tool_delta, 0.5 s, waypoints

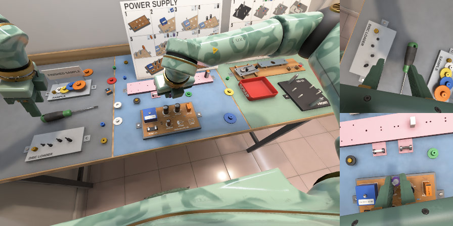R 0 372 319, -12 94 33, 95 1 32, 15. L -405 328 233, -34 93 -12, -35 -1 94, 46. Base. Head -12 58. Camera 464, 0 85 53, 100 0 0

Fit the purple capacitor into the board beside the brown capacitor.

R431509480480500553486 L500500500500500500500 B500500500
